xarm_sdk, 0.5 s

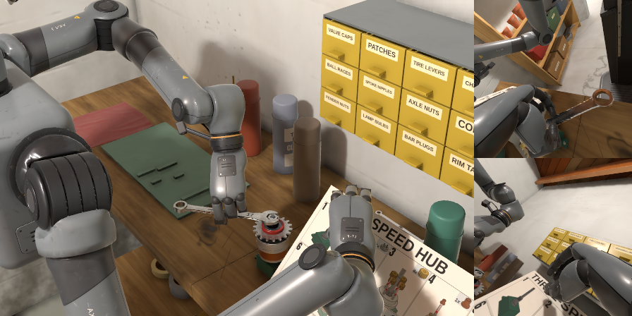R 472 -359 1131, 62 55 -56, 40 39 83, 12, tips 17 32 124, 25 61 124, 6 61 124, -14 61 121. L 391 -131 1034, 19 8 -98, 61 78 18, 4, tips 17 -31 108, 25 -58 110, 6 -44 64, -14 -42 56. Base. Camera -139 -918 1780, 48 69 -54, 80 -60 -5
right.set_servo_cartesian([471.8, -359.2, 1130.6, 123.9, 1.1, 132.6])
right.set_gripper_position(111)
right.move_thumb(16.7, 32.3, 123.6)
right.move_index(24.8, 61.2, 124.5)
right.move_middle(5.6, 61.4, 124.3)
right.move_ring(-13.9, 61.4, 121.3)
left.set_servo_cartesian([390.8, -131.2, 1034.2, 169.7, 5.6, 141.0])
left.set_gripper_position(31)
left.move_thumb(17.1, -31.1, 107.7)
left.move_index(24.9, -57.8, 109.8)
left.move_middle(5.6, -44.5, 63.6)
left.move_ring(-13.5, -42.4, 56.3)
base.move(0.0, 0.0, 0.0)

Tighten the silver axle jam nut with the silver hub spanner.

right.set_servo_cartesian([472.2, -358.7, 1130.6, 124.0, 1.1, 132.6])
right.move_thumb(17.1, 31.9, 123.3)
right.move_index(24.7, 61.4, 124.5)
right.move_middle(5.6, 60.7, 124.6)
right.move_ring(-13.9, 61.3, 121.3)
left.set_servo_cartesian([404.8, -120.5, 1034.7, 169.7, 5.6, 130.2])
left.set_gripper_position(0)
left.move_thumb(18.3, -36.9, 105.3)
left.move_index(24.9, -52.0, 106.9)
left.move_middle(5.6, -44.5, 63.5)
left.move_ring(-13.5, -42.5, 56.2)
